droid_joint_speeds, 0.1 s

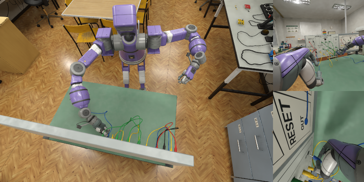R joints 123 34 -128 58 -5 33 -78, 727 -150 135, 61 79 0, -1 0 -100, 0, tips 19 35 106, 19 55 108, 7 45 62, -10 43 55. L joints 123 115 -96 119 145 -43 -31, 376 342 233, 22 -63 -75, -88 20 -42, 10, tips 18 -29 106, 18 -64 108, 7 -43 74, -10 -40 66. Torso joints 433. Base. Camera 886 68 1018, -49 -3 -87, 1 100 -4

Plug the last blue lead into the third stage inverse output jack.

[-0.06, -0.04, 0.03, -0.11, 0.01, 0.04, -0.02, 1.00, 0.000, 0.000, 0.000, 0.000, 0.000, 0.000, 0.000, 0.000, 0.000, 0.000, 0.000, 0.000, 0.00, 0.00, 0.00, 0.00, 0.00, 0.00, 0.00, 0.90, 0.000, 0.000, 0.000, 0.000, 0.000, 0.000, 0.000, 0.000, 0.000, 0.000, 0.000, 0.000, 0.000, 0.000, 0.000, 0.00]
